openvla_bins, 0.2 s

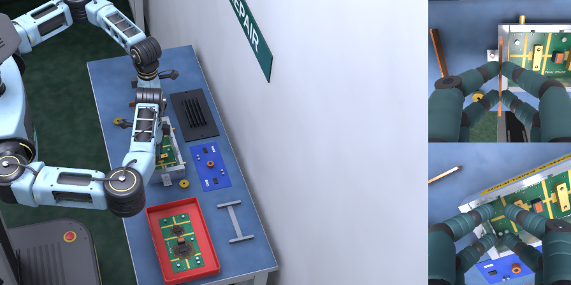R -177 29 1881, -3 64 77, 11 -76 64, 8, tips 19 -13 130, 19 11 130, -19 11 130, -19 -12 129. L -195 -111 1968, -3 64 77, 26 75 -61, 0, tips 19 7 130, 19 -6 131, -19 -6 131, -19 7 131. Base. Camera 2349, 3 -64 -77

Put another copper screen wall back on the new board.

116 147 114 126 175 185 8 128 129 128 128 128 128 128 128 128 128 129 128 135 149 115 128 127 127 0 128 128 128 128 128 128 128 128 128 128 128 128 128 128 128
